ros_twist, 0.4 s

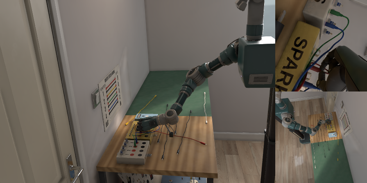R 670 -34 73, 77 -53 -35, 58 82 3, 0, tips 15 39 105, 19 53 107, 7 45 63, -10 42 56, -22 41 51. Base. Camera 318 1413 851, 21 -91 -34, -98 -20 -8

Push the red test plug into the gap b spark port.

twist: {linear: {x: -0.002, y: -0.002, z: -0.012}, angular: {x: 0.00, y: 0.00, z: 0.00}}
gripper: {position: 0.000}
thumb: {thumb_x: 0.000, thumb_y: 0.000, thumb_z: 0.000}
index: {index_x: 0.000, index_y: 0.000, index_z: 0.000}
middle: {middle_x: 0.000, middle_y: 0.000, middle_z: 0.000}
ring: {ring_x: 0.000, ring_y: 0.000, ring_z: 0.000}
little: {little_x: 0.000, little_y: 0.000, little_z: 0.000}
cmd_vel: {linear: {x: 0.000, y: 0.000}, angular: {z: 0.000}}
